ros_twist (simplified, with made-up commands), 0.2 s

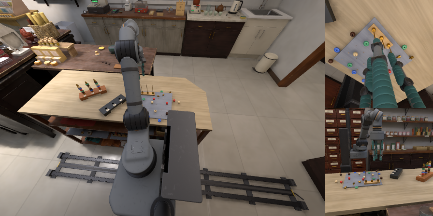R 186 -572 210, 0 -1 -100, 0 -100 1, 40. Camera -53 96 729, 6 -59 -81, -100 -10 0

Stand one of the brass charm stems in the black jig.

twist: {linear: {x: 0.000, y: 0.000, z: -0.090}, angular: {x: 0.00, y: 0.00, z: 0.00}}
gripper: {position: 0.040}
